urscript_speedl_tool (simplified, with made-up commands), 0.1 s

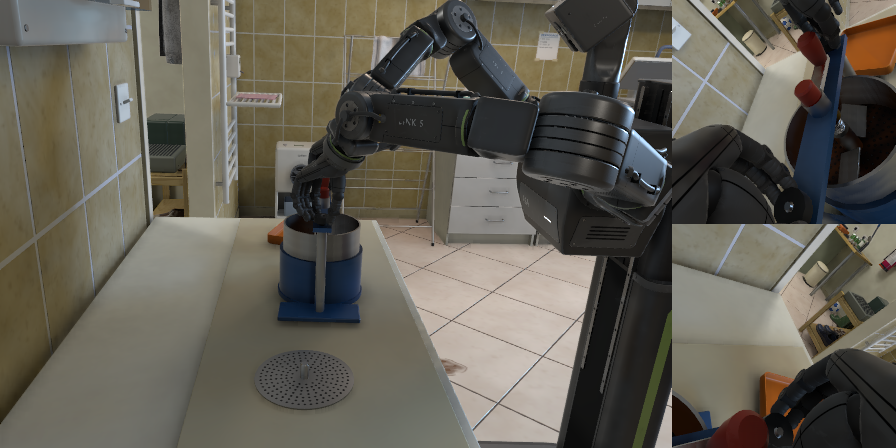R -13 277 1054, 0 100 0, -69 0 73, 20, tips 13 24 104, 18 57 105, 3 57 104, -10 54 102, -23 56 92. L -8 278 856, 1 100 0, 69 -1 -72, 20, tips 12 -24 104, 18 -57 105, 3 -56 104, -10 -54 102, -23 -56 91. Base. Camera 1275, 1 32 95, 100 -4 0

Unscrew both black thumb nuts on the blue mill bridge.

right: speedl(in_tool([0.000, 0.000, 0.000, 0.01, -0.03, -2.07]), a=5)
right: rq_move(239)
right: set_thumb([0.000, 0.000, 0.000])
right: set_index([0.000, 0.000, 0.000])
right: set_middle([0.000, 0.000, 0.000])
right: set_ring([0.000, 0.000, 0.000])
right: set_little([0.000, 0.000, 0.000])
left: speedl(in_tool([0.003, 0.001, -0.004, 0.03, 0.00, -2.07]), a=5)
left: rq_move(240)
left: set_thumb([0.005, -0.013, -0.012])
left: set_index([0.000, 0.021, -0.010])
left: set_middle([0.004, 0.015, 0.000])
left: set_ring([0.000, 0.019, 0.000])
left: set_little([0.000, 0.014, 0.000])
set_base([0.000, 0.000, 0.00])
